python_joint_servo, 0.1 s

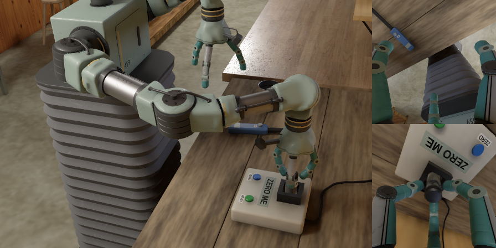R joints 83 25 -77 59 -140 117 83, 638 -228 109, 0 -1 -100, 0 100 -1, 38, tips 0 -29 146, 23 13 146, -21 12 145. L joints 112 7 -85 102 -105 114 -31, 381 -47 290, 0 0 -100, 0 -100 0, 142, tips 0 82 147, 71 -41 147, -71 -41 147. Torso joints 439. Camera 732 -1146 850, -32 78 -54, 94 34 -6
right.servo_j([1.450, 0.443, -1.344, 1.023, -2.449, 2.043, 1.441])
right.gripper.move(0.038)
right.move_thumb(0.000, -0.029, 0.146)
right.move_index(0.023, 0.013, 0.146)
right.move_middle(-0.021, 0.012, 0.145)
left.servo_j([1.954, 0.125, -1.480, 1.784, -1.825, 1.981, -0.535])
left.gripper.move(0.142)
left.move_thumb(0.000, 0.082, 0.147)
left.move_index(0.071, -0.041, 0.147)
left.move_middle(-0.071, -0.041, 0.147)
torso.move(0.439)

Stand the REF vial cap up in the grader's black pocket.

right.servo_j([1.535, 0.456, -1.372, 1.047, -2.429, 2.121, 1.417])
right.gripper.move(0.058)
right.move_thumb(0.000, -0.038, 0.146)
right.move_index(0.033, 0.019, 0.146)
right.move_middle(-0.032, 0.019, 0.146)
left.servo_j([1.954, 0.125, -1.480, 1.786, -1.825, 1.981, -0.534])
